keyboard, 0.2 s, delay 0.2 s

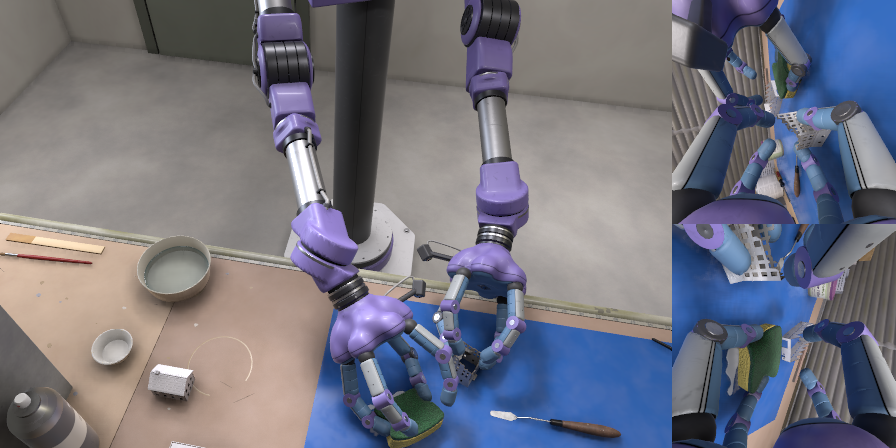R 130 766 297, 52 48 -71, -36 -63 -69, 83, tips 0 -53 179, 50 0 179, 0 50 179, -56 7 180. L 227 761 385, -29 33 -90, -60 67 44, 49, tips 0 38 178, 31 0 176, 0 -31 175, -37 -2 178. Camera 825, 1 76 65, 100 -2 0

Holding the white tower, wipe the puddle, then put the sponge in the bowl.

R> a14 r1 s6 e4 x2 L> x4
